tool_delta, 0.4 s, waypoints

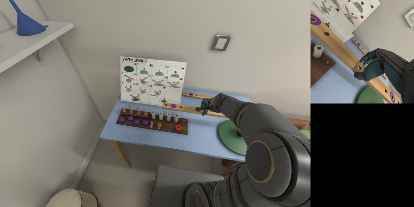R 257 539 404, 0 100 0, 18 0 98, 31, tips 12 21 105, 18 64 105, 3 65 105. Base. Camera 683, 0 76 65, 100 0 0

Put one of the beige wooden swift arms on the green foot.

R341484480500500499485t502517495i500489498m500495499 B500500500
